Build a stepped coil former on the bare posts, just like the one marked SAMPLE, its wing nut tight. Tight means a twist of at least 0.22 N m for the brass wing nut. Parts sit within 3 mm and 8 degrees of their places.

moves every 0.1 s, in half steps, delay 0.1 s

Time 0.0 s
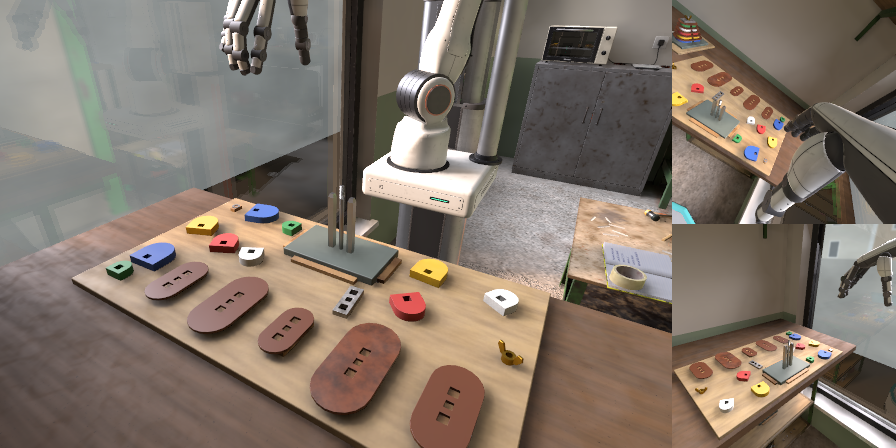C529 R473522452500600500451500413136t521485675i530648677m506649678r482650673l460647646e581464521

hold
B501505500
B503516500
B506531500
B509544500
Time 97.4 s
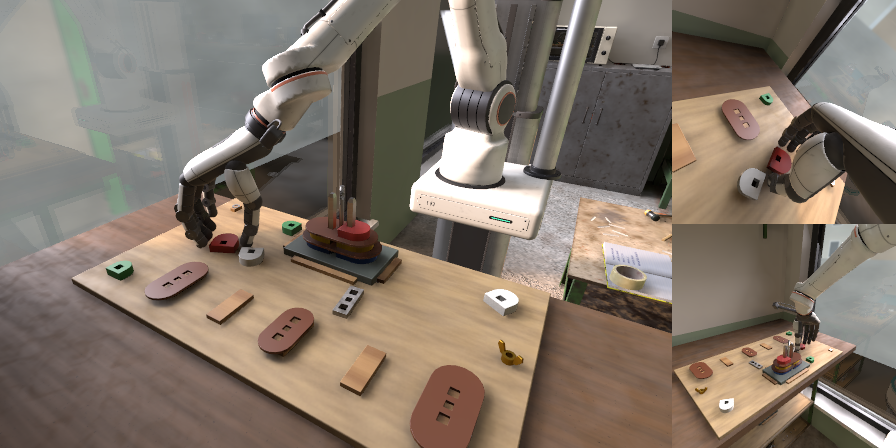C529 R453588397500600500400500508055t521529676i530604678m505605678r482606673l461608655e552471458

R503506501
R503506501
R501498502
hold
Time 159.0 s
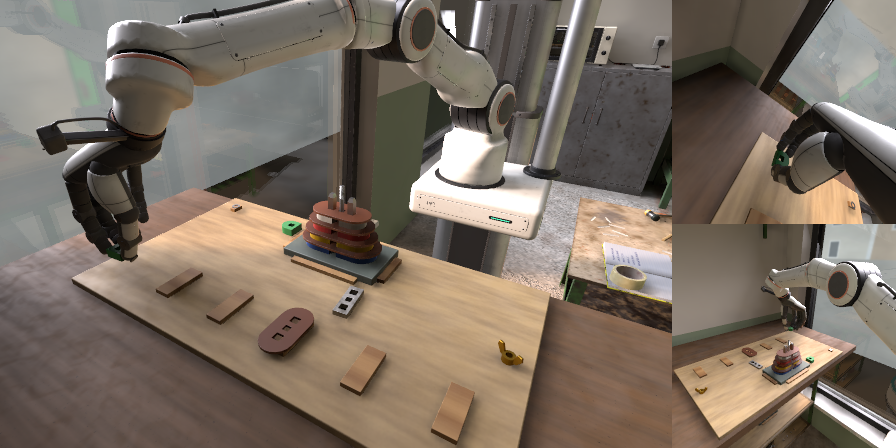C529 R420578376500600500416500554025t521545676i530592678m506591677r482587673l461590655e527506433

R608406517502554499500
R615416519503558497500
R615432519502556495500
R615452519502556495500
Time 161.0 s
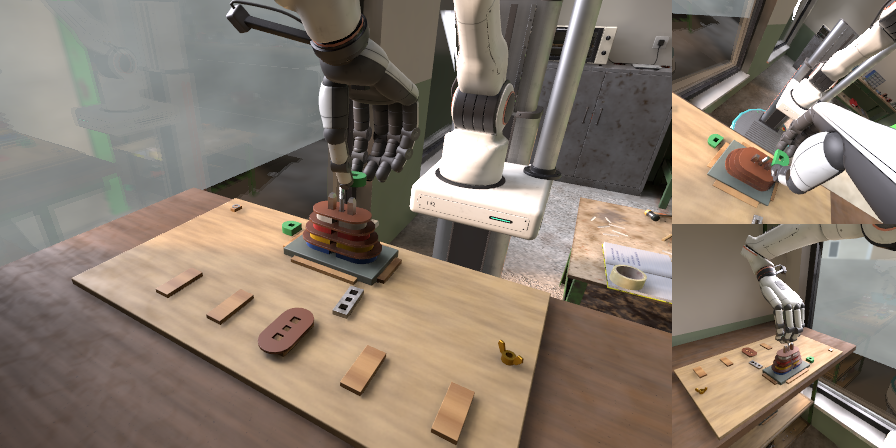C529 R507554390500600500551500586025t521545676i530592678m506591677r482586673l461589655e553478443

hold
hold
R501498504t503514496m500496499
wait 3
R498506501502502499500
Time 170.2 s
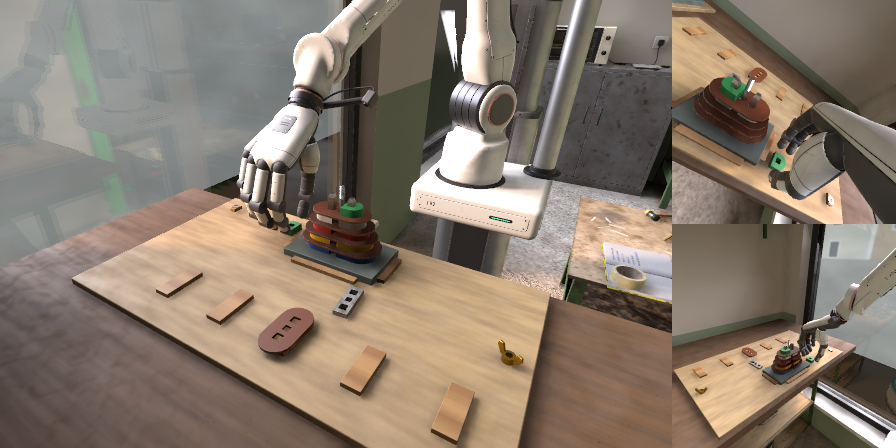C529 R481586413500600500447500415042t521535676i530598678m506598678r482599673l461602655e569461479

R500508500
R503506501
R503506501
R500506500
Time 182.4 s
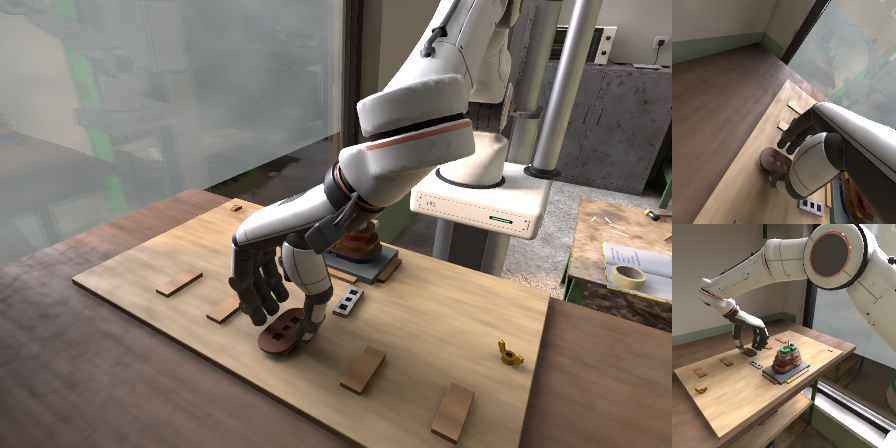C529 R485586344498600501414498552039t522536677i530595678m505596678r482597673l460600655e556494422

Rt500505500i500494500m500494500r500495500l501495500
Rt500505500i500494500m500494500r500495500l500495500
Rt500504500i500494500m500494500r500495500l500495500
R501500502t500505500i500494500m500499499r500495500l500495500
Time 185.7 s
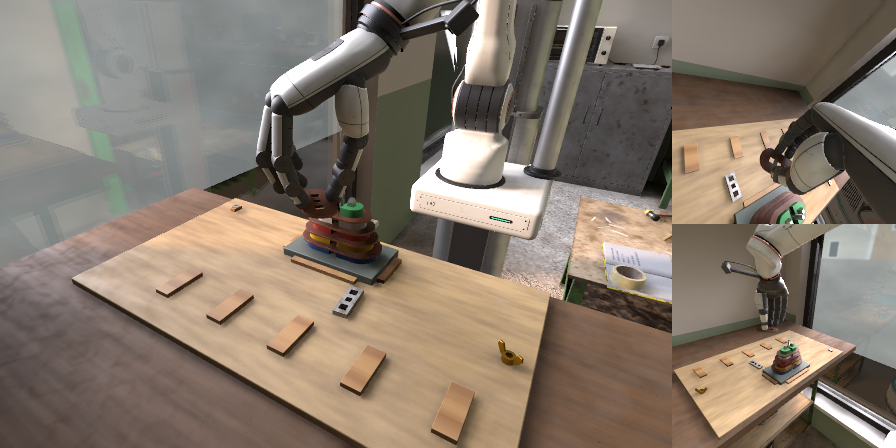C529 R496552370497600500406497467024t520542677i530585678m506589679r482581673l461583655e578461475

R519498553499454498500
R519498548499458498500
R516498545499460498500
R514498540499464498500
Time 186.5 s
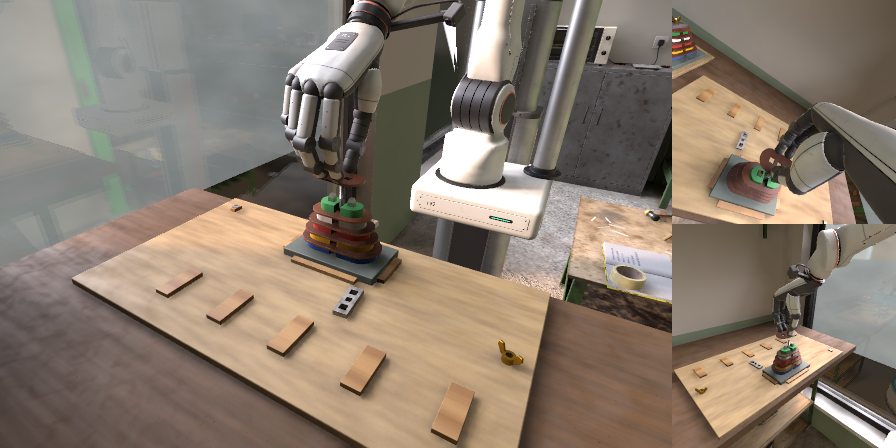C529 R503552389497600498441497419024t520542677i530585678m506589679r482581673l461583655e589460491

R504512509500490496500
R501512504
R501506502
R500500500
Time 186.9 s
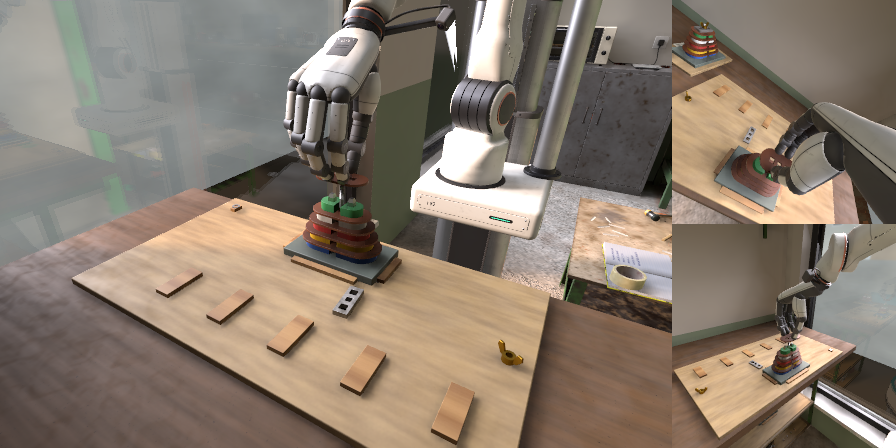C529 R504554392499600498449498414024t520542677i530585678m506589679r482581673l461583655e590460491

hold
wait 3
R500500500
hold
hold
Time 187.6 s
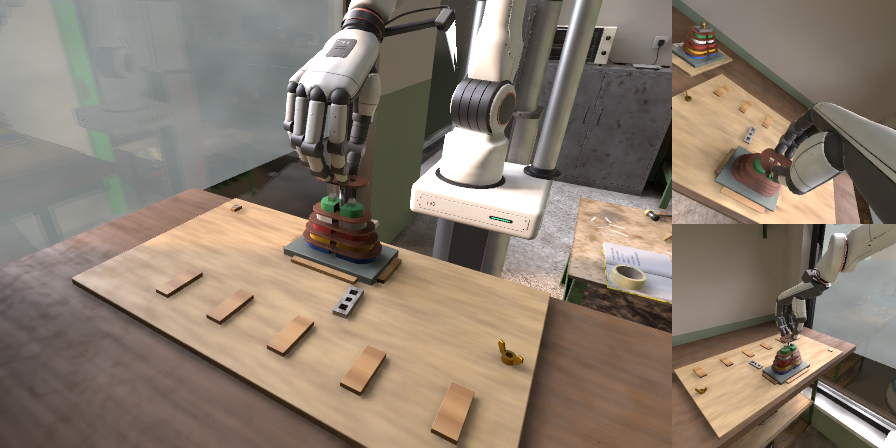C529 R504554392499600498449498414024t520542677i530585678m506589679r482581673l461583655e589460491

hold
R501500497501500502500
R500502496
R500504496
R501504497503500501500
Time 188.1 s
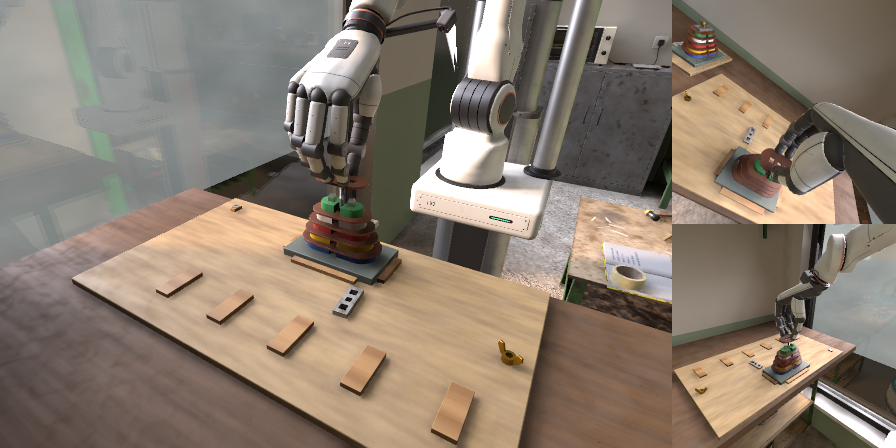C529 R504555391499600498449498414024t520542677i530585678m506589679r482581673l461583655e589460490

R502510499
R500516500500500500500
R501520502
R501518502
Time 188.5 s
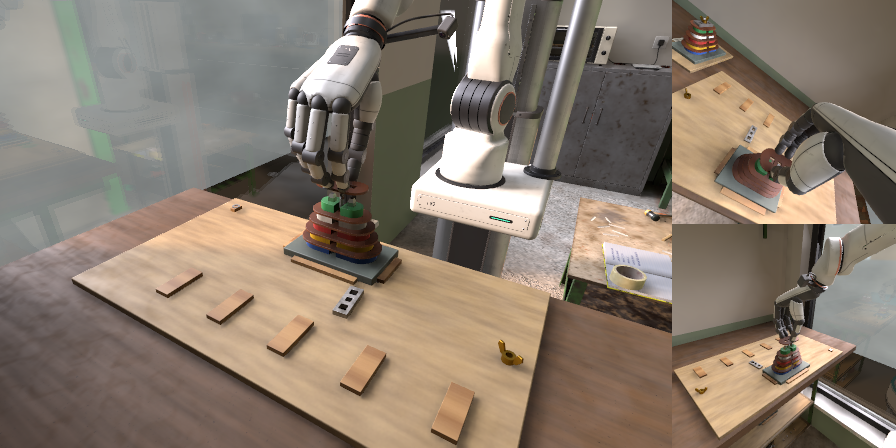C529 R504557390498600499449499414024t520542677i530585678m506589679r482581673l461583655e588460489

R501518502
R500518500
R498516501
R501512502
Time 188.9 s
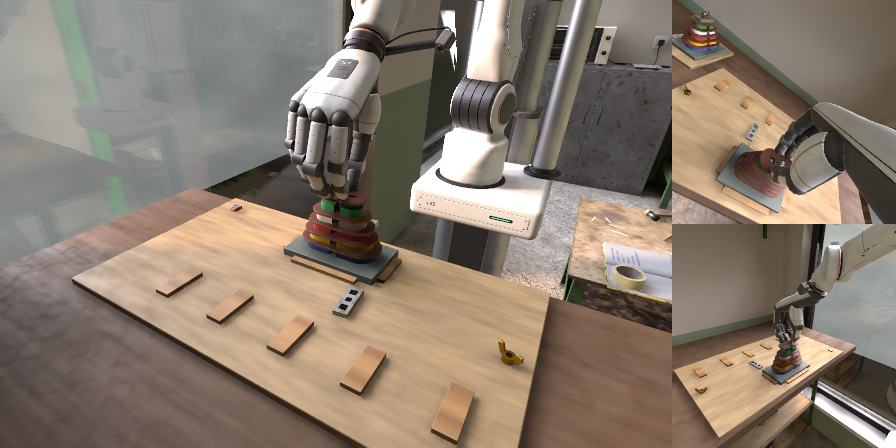C529 R504562390498600499449499414024t520542677i530585678m506589679r482581673l461583655e586460488

R501508502
R500506500
hold
hold
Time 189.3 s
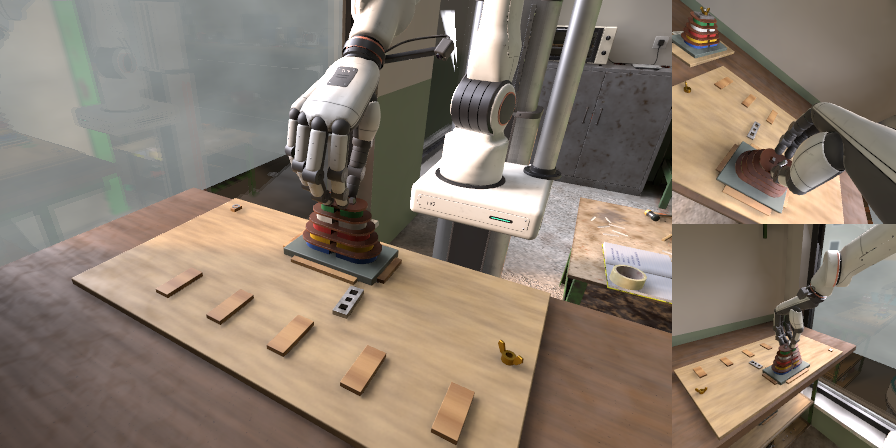C529 R504563390498600499449498414024t520542677i530585678m506589679r482581673l461583655e586460488

hold
Rt502513496i499495498m500497498r500503500l500503500
Rt501499499i500508500m500508499r500512501l499514501
Rt501484500i500520501m500514500r500528500l499520502
Rt501478500i500526500m500521500r500523500l500521501
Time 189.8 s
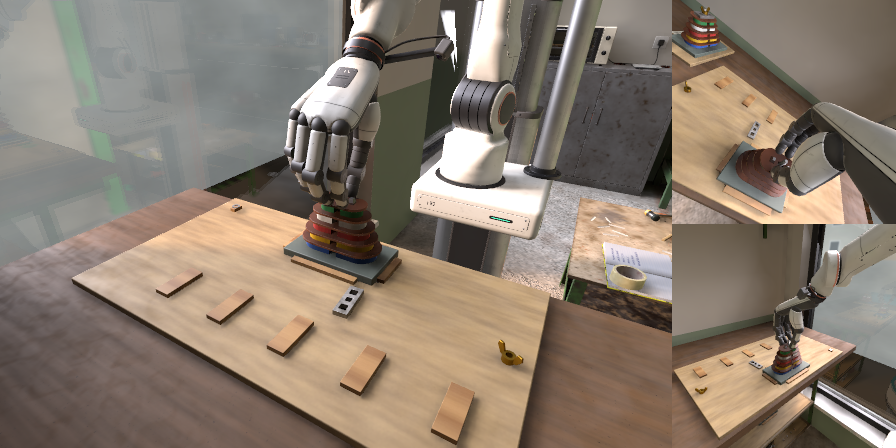C529 R504564391498600499449499414027t520542676i530588677m506592678r482588673l460592656e586460488

Rt501477500i500520500m500516500l501516499
Rt500488500m500510500r500509499l501513498
Rt500497500m500504500
Rt500502500
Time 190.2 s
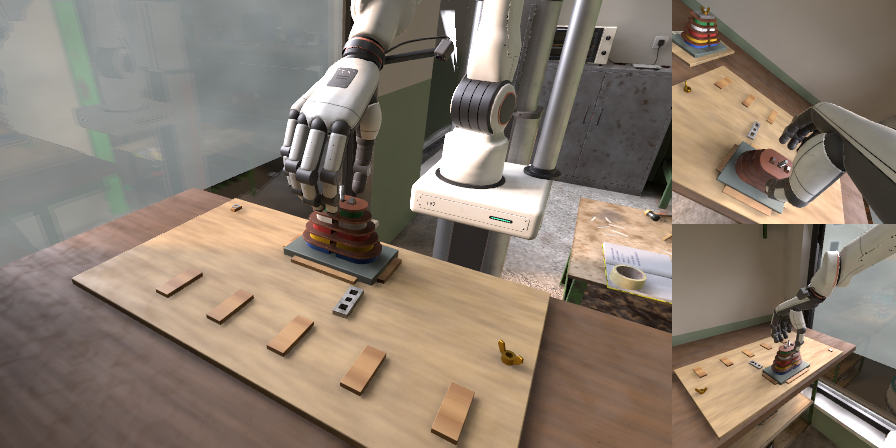C529 R504564390498600499449498414073t521518676i530612678m506612678r482611673l461614655e586460488

Rr500501500
hold
R501496502
R501492502
R501480502
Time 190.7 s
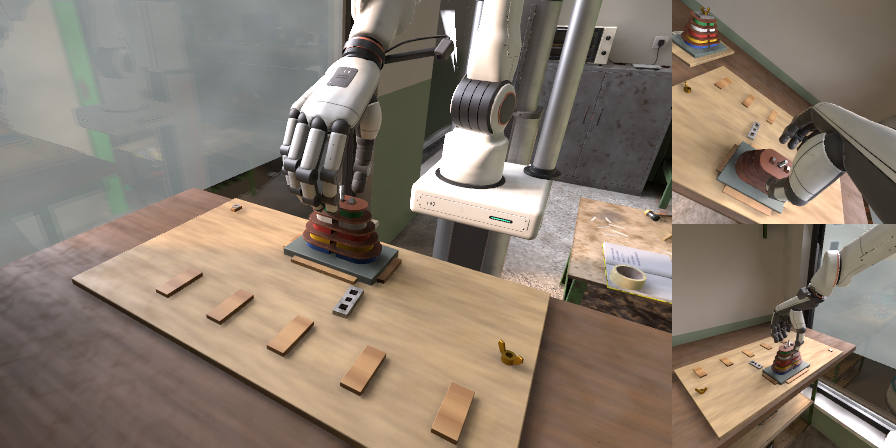C529 R504563390498600499449498414071t521520676i530612678m506613678r482613672l461616655e586460488

R501466502
R498454501
R500450500
R500458500
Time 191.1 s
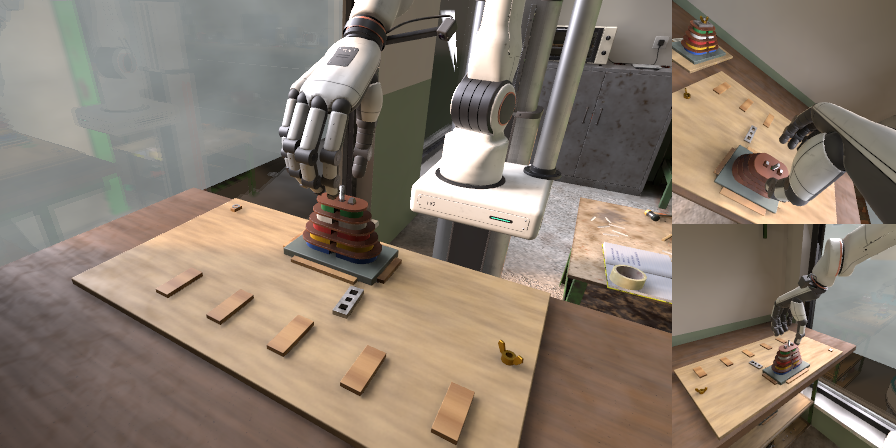C529 R504555391498600499449498414071t521520676i530612678m506613678r482613672l461616655e588460490

R500470500
R501484502
R500492500
hold
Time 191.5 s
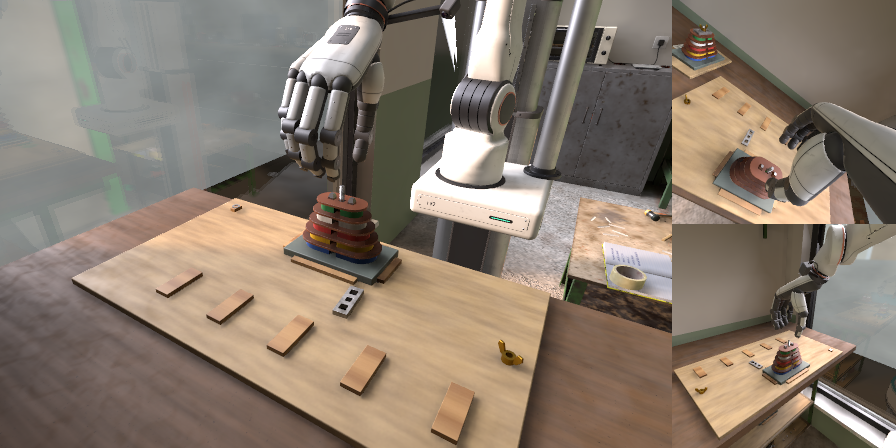C529 R504550391498600499449498414071t521520676i530612678m506613678r482613672l461616655e590460491

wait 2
Rt500499501i500502501m500499499
Rt500491502i498511502m500484493r500492498l500498500
Rt500479502i495521502m501463472r501463482l503476497
Rt501477500i493529498m502455446r502448454l508448477
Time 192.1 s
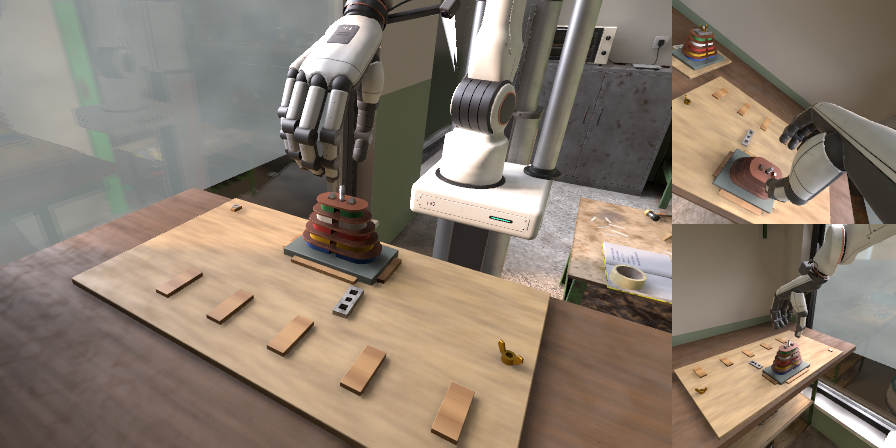C529 R504550390498600499449498414073t521518677i530616679m506608676r482611672l461616655e590460491

Rt500475497i493520497m503468441r503456434l509444446
Rt500483496i496513496m502487459r502483446l505467438
Rm501499484r501497470l501491460
Rt500496499m500500494l500500486
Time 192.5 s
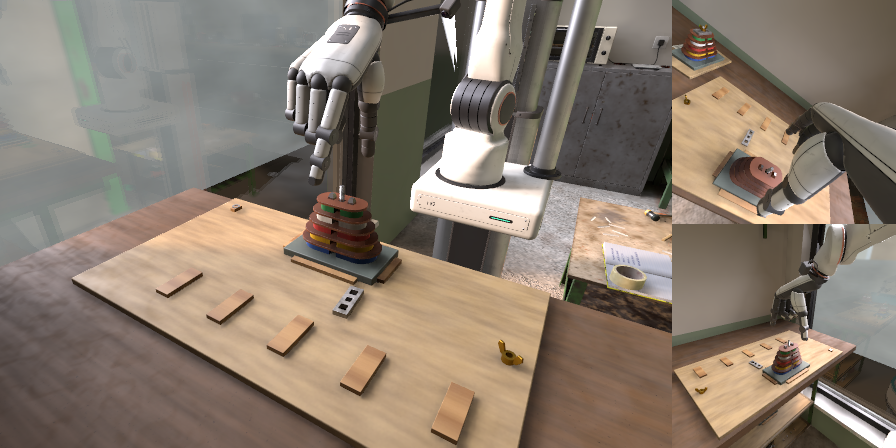C529 R504550390498600499449498414094t522488676i522645677m508562611r485556605l470554604e590460491

Rr500500497l501500497
Rm500499498r500500497l501500497
hold
Rt500511502i500488502l500501496
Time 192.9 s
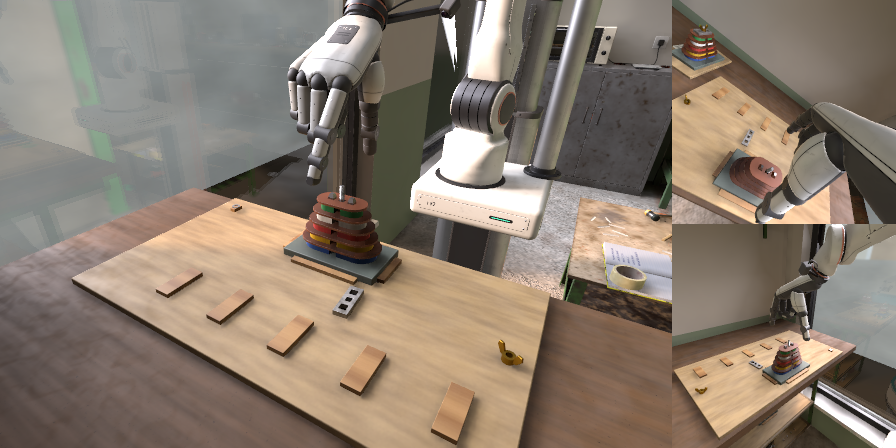C529 R504550390498600499449498414100t521484675i521648676m509562606r486557595l470554588e590460491

Rt500517502i500482502
R500498500500496500500t500515501i500483501
R500498496500492500500t500510499i500487500
R501500491500486500500t500510499i500487500
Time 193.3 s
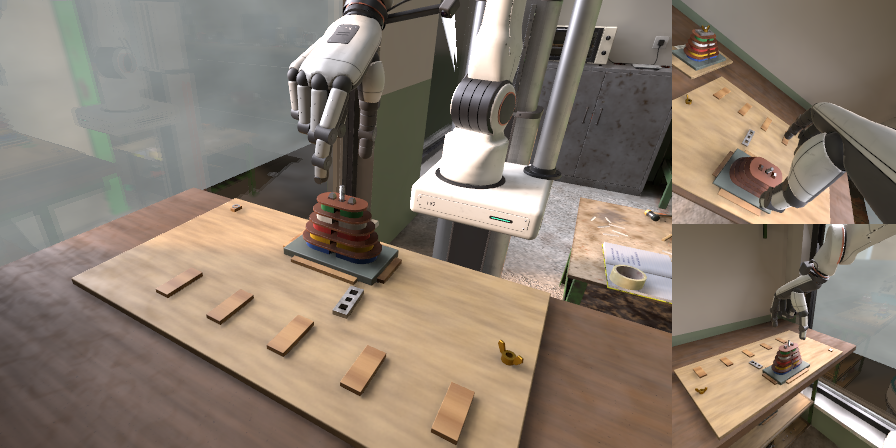C529 R504550390498600499451498413073t522501677i522629678m509562605r486557593l469555585e589460491

R500500489500480500500t500513500i500487500
R499498486500476500500t500514500i500487496
R499498481499470498500t500512499i500488488
R502500478499466498500t500510495i502488481
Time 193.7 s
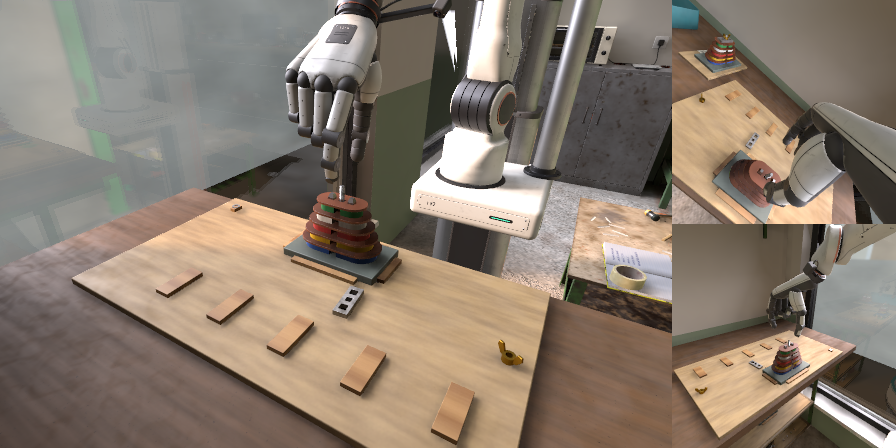C529 R504550387498600499466499406050t522516676i522612675m509562605r486557593l469555585e586460488

R502500478499466498500t500509489i502489484
R500500478499464498500t501509483i502490491
R500500478499464498500t500504489i501490497
R500500478499464498500t501505489i501494499
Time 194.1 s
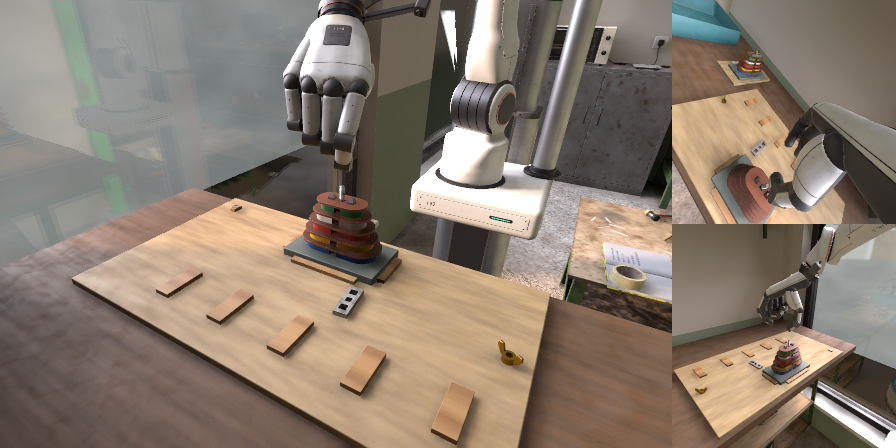C529 R504550381499600499496499400028t523529660i524595657m509562605r486557593l469555585e577460480

R502500478499466498500t501509494i500496500
R502500478499466498500t502511496
R502502478499464498500t501505500i500499500
R502510478499464498500t499497501i500497499m500500499r500500499l501500499
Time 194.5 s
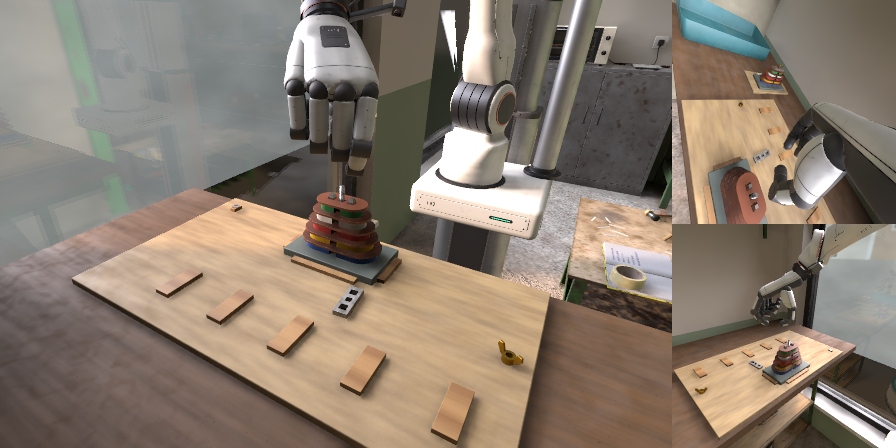C529 R505550376499600499524499403017t524539655i524592657m509562605r486557593l469555585e568462473

R502518478500464500500t500500499i500499500m500500501r500500501l501500500
R502526478500466500500t500500499i500499500r500500501
R502536478501466497500t501505498i501497499m500500499r500500499l500500499
R501544480501464497500t501503500i500500499m500501500r500501500l500501500
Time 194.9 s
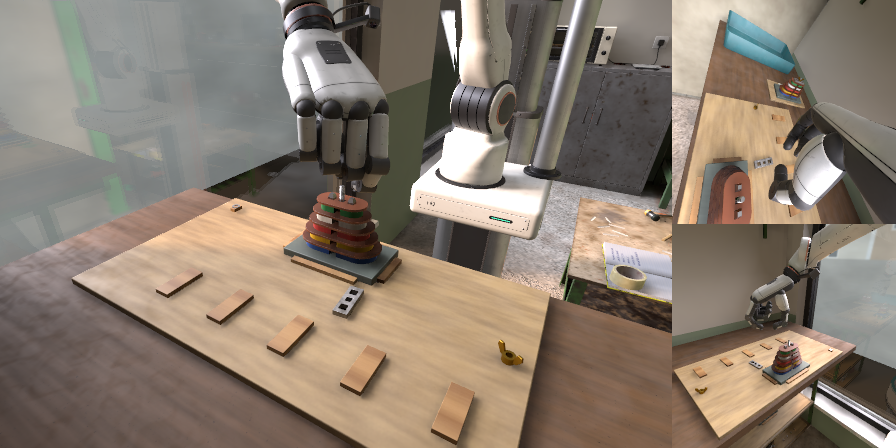C529 R505555371499600499546500411017t524538655i524591657m509561606r486557594l470555585e561465466

R501548480500466500500i500499499
R502550478500466500500t500502501i499502501r500500501l501500501
R504552477500464500500
R502552478500464500500t500501500
